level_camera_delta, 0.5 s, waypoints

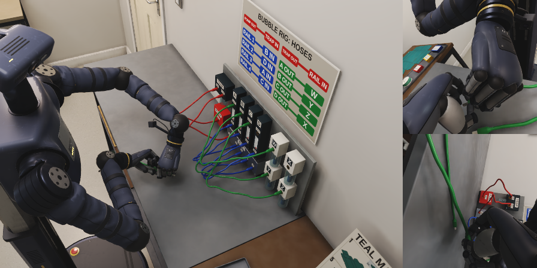R -170 1091 882, 76 62 -21, 26 0 97, 0, tips 16 37 124, 16 57 125, 7 44 70, -10 40 62, -21 39 56. L -151 1103 874, -15 99 4, 26 0 97, 0, tips 18 -35 106, 19 -56 108, 7 -45 62, -10 -43 56, -22 -42 51. Base. Camera 1157, 0 71 71, 100 0 0

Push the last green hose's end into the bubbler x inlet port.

R500499501500500500500t502527487i505474487m500500495r500500496l500501496 L500501500500501500499t500493497i501507496m500500500r501500501l500501501
